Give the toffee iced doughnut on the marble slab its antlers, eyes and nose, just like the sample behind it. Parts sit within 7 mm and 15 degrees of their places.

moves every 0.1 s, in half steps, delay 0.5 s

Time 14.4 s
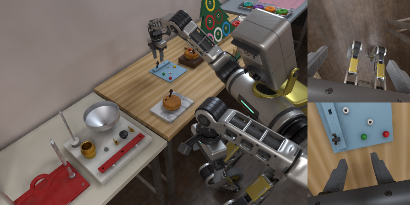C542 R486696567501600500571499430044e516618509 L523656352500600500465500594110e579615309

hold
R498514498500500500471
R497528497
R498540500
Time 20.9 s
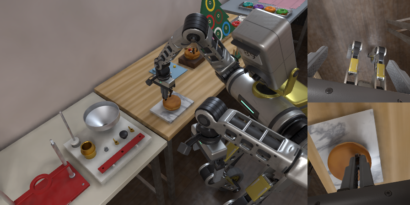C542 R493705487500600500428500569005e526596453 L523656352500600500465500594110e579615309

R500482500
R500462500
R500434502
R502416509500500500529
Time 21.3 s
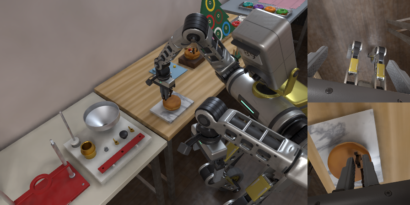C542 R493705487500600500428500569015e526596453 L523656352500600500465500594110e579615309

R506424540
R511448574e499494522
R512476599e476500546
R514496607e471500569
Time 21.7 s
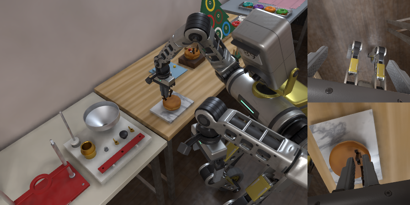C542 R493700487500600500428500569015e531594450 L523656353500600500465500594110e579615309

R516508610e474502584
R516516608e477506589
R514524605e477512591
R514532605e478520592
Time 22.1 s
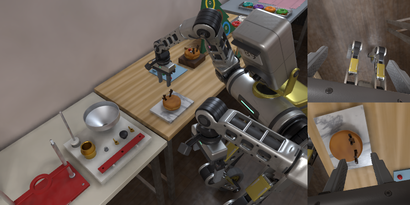C542 R495686498500600500428500569044e533591454 L523656353500600500465500594110e579615309

R515542603e478528593
R514550599e482536592
R513554595e485542591
R513556593e488548587
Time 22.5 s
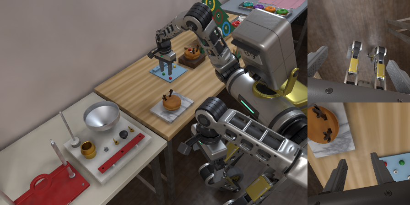C542 R498688521500600500428500569044e528592473 L523656352500600500465500594110e579615309

R512558588e492552584
R512558580e496554575
R507550555e497544553
R503540525e496530530
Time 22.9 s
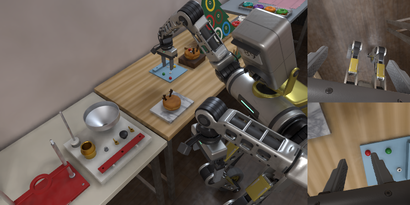C542 R501697543500600500428500569044e524600493 L523657352500600500465500594110e579615309

R501522506e498514512
Re499504504
hold
hold
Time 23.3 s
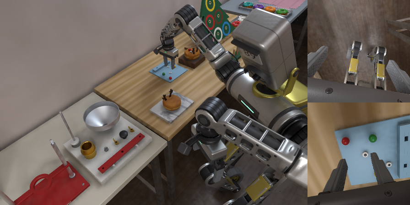C542 R503709561500600500428500569044e523611509 L523656353500600500465500594110e579615309

R498520500500500500484
R498538500
R500540500
R500528500
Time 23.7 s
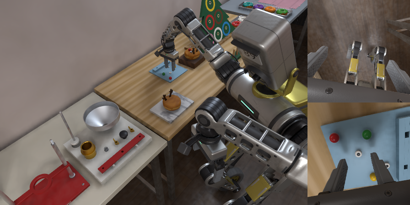C542 R503713563500600500428500569044e522613510 L523656352500600500465500594110e579615309

R500516500
hold
hold
R500498498500500502484
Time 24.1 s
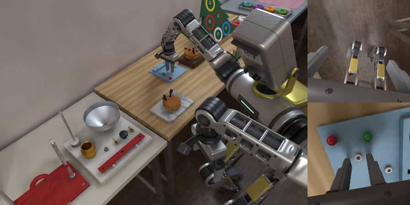C542 R503720563500600500428500569028e521616513 L523656353500600500465500594110e579615309

hold
hold
hold
hold
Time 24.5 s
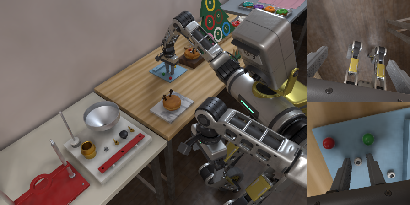C542 R503722563500600500428500569028e521617513 L523656352500600500465500594110e579615309

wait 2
Re514498511
Re526494520
Re530494521
R500494500e523494515
R500476498e511484496
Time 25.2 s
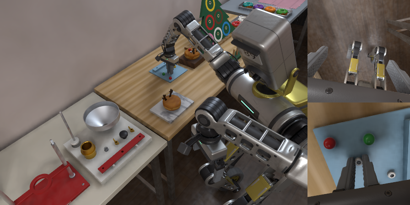C542 R503721563499600500428499569014e522617514 L523656352500600500465500594110e579615309

R501454488500508498500
R497442456500526498500
R495438427500544500500
R494440411500554500500
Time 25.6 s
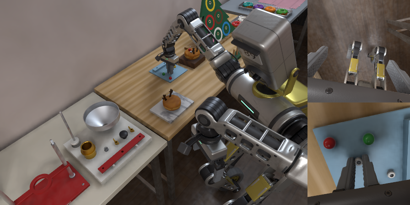C542 R503721563499600500428500569014e527615517 L523656353500600500465500594110e579615309

R494444405498558500500
R494450403498560500500
R493454400500560500500
R493460396500560500500
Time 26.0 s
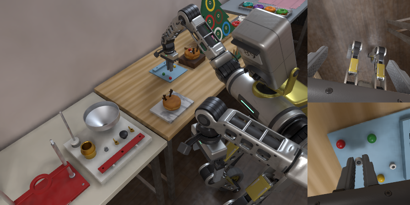C542 R503710554500600500441499581014e526606507 L523656353500600500465500594110e579614309

R494466394498562500500
R492474394498562500500
R492482392498560500500
R493492390498560500500
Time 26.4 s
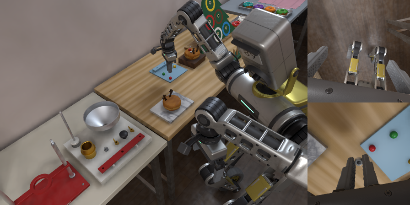C542 R501697531500600501486499599014e525596484 L523656353500600500465500594110e579614309

R493498390498560500500
R492500394500558500500
R495506407500550500500e529528410
R496518440498532500500e519512461
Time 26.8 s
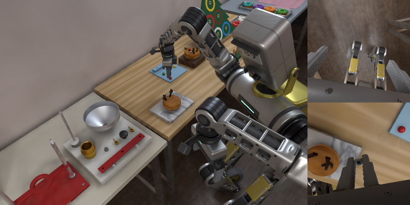C542 R500693510500600500526500597014e525595458 L523656352500600500465500594110e579614309

R498524473498516500500e506498499
R498516491e500494510
hold
R500500500500500502500
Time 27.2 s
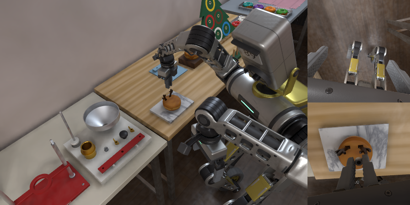C542 R499693488500600501563499578014e530601434 L523656352500600500465500594110e579614309

R500500502
hold
hold
R500520500
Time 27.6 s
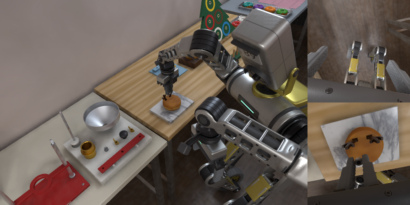C542 R499696484500600500568500573014e531601434 L523656352500600500465500594110e579615309

R500542500
R500556500
R500554500
R500542500
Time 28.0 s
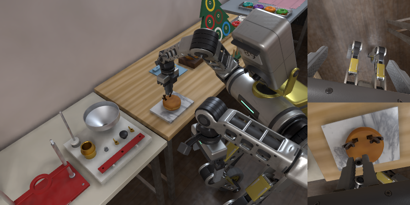C542 R499696484500600500569500573014e531601434 L523656352500600500465500594110e579615309

R500528500
hold
hold
hold
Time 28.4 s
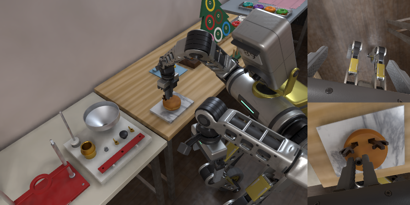C542 R499706484500600500569500573014e524603437 L523656352500600500465500594110e579615309

R500500500500500500504
hold
R500490500
R500472500
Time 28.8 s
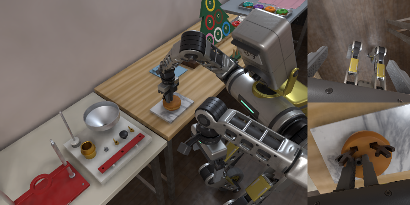C542 R499710484500600500569500573014e522604439 L523656352500600500465500594110e579615309

R500444500
R500418502
R500416527500500498526
R502438566
R502468597e477476577
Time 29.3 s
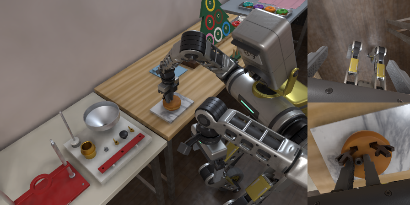C542 R499709484500600500568500573018e524603438 L523656353500600500465500594110e579615309

R503490611e465482597
R504500615
R504504613
R503510613
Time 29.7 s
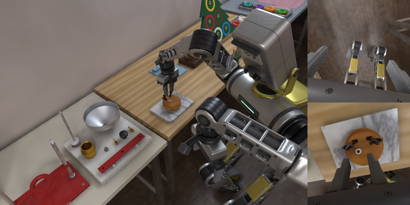C542 R499693488500600501568500573044e530599437 L523656352500600500465500594110e579615309

R502514615
R503520613
R503524611
R503530611
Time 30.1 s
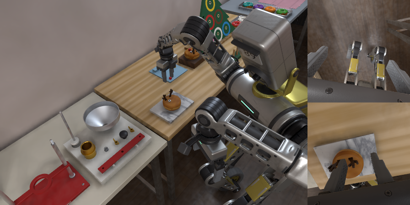C542 R499690512500600500569500573044e522597458 L523656352500600500465500594110e579615309

R503536609
R502540607
R502542607
R502542605
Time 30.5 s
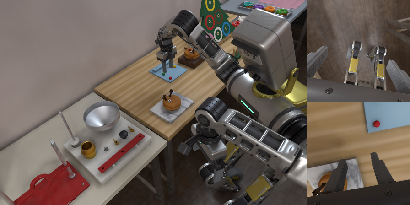C542 R500694536501600500568500573044e516602480 L523656353500600500465500594110e579615309

R501544602
R499544580
R498542547
R496530520
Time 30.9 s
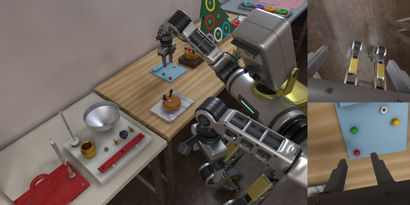C542 R500701560501600500568500573044e515613501 L523656352500600500465500594110e579615309

hold
R498502500
hold
hold
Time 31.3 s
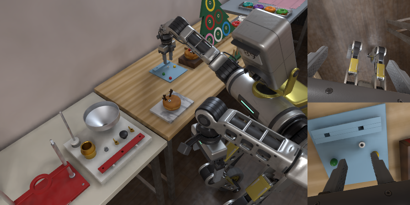C542 R501711579501600500568500573044e516626516 L523656353500600500465500594110e579615309

R500520500500500502484
R500538500
R502540500
R500528500
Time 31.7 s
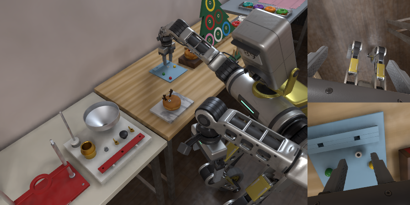C542 R501713580501600500568499573044e516628517 L523656352500600500465500594110e579615309

R500516498
hold
hold
R498498500500500500484
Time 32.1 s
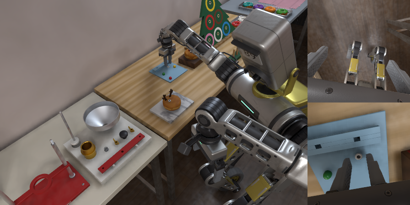C542 R501719580500600500568500573028e516630518 L523656353500600500465500594110e579615309

hold
R500500500
hold
hold
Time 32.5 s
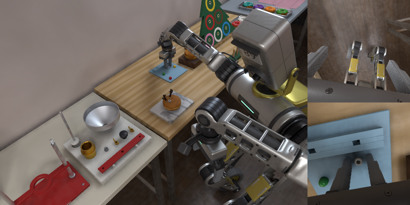C542 R501722580500600500568500573028e516631519 L523656353500600500465500594110e579615309

hold
R500478500e505486497
R500456492e505468487
R500444461
R502442431
R502444413
